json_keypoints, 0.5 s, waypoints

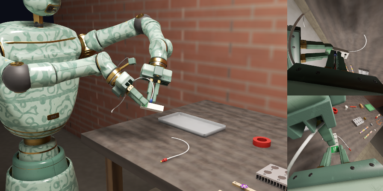R 612 84 148, 70 29 -65, 68 -53 50, 24. L 623 116 158, 22 -55 -81, 67 68 -29, 9. Camera 1296 -704 436, -64 73 -24, 76 65 -1
{"right": {"points": [527.9, 48.3, 226.0, 597.2, 95.5, 137.3, 627.5, 71.9, 159.5]}, "left": {"points": [596.6, 182.3, 255.0, 632.3, 125.8, 154.3, 613.1, 106.2, 162.5]}}

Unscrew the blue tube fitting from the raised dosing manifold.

{"right": {"points": [528.1, 48.7, 224.9, 605.5, 88.8, 141.9, 619.2, 78.2, 151.9]}, "left": {"points": [596.8, 183.4, 256.7, 643.0, 121.2, 162.7, 602.3, 112.7, 157.7]}}
